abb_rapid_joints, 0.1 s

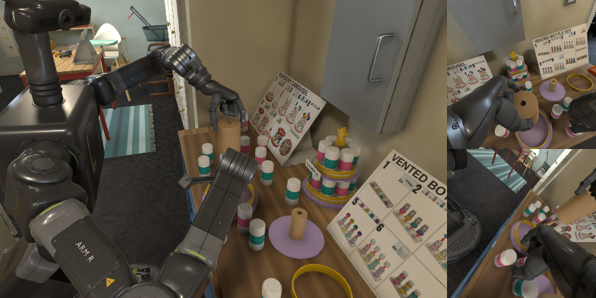R joints 71 57 -61 116 103 -73 -37, 392 -157 146, 0 0 -100, 0 100 0, 36, tips 15 12 125, 15 82 125, 6 44 75, -10 40 66, -22 40 60. L joints 107 35 -79 117 70 -76 94, 464 5 299, 0 -42 -91, -100 0 0, 41, tips 15 -7 125, 15 -83 126, 6 -44 63, -10 -43 56, -22 -42 51. Torso joints 236. Base. Camera 277 -700 675, 20 82 -53, 97 -24 -2
T_ROB_R: MoveAbsJ [71.0,57.2,-60.7,115.6,103.3,-72.7,-36.8], vmax, fine, tool0;
T_ROB_R: g_MoveTo 36.2;
T_ROB_R: Set_thumb [15.3,11.7,124.6];
T_ROB_R: Set_index [15.4,81.9,125.5];
T_ROB_R: Set_middle [6.0,43.9,74.6];
T_ROB_R: Set_ring [-9.9,40.2,66.3];
T_ROB_R: Set_little [-21.7,39.5,59.7];
T_ROB_L: MoveAbsJ [106.5,34.8,-78.6,117.0,70.4,-76.0,94.1], vmax, fine, tool0;
T_ROB_L: g_MoveTo 41.4;
T_ROB_L: Set_thumb [15.4,-7.3,124.6];
T_ROB_L: Set_index [15.5,-83.1,125.6];
T_ROB_L: Set_middle [6.0,-44.5,63.2];
T_ROB_L: Set_ring [-10.0,-43.2,55.8];
T_ROB_L: Set_little [-22.0,-42.0,50.7];
Set_torso [235.5];
Set_base [0.0,0.0,0.0];

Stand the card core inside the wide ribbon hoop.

T_ROB_R: g_MoveTo 36.4;
T_ROB_R: Set_thumb [15.3,11.5,123.8];
T_ROB_R: Set_index [15.5,82.0,125.3];
T_ROB_R: Set_middle [6.0,43.4,74.4];
T_ROB_R: Set_ring [-9.9,40.2,66.8];
T_ROB_R: Set_little [-21.4,39.7,59.8];
T_ROB_L: MoveAbsJ [106.0,34.9,-78.9,117.2,69.9,-75.7,94.3], vmax, fine, tool0;
T_ROB_L: g_MoveTo 26.6;
T_ROB_L: Set_thumb [16.5,-31.2,121.6];
T_ROB_L: Set_index [17.3,-59.7,122.4];
T_ROB_L: Set_middle [6.0,-44.6,63.2];
T_ROB_L: Set_ring [-10.2,-43.4,55.6];
T_ROB_L: Set_little [-21.7,-42.0,50.6];
Set_base [0.0,-0.1,0.0];
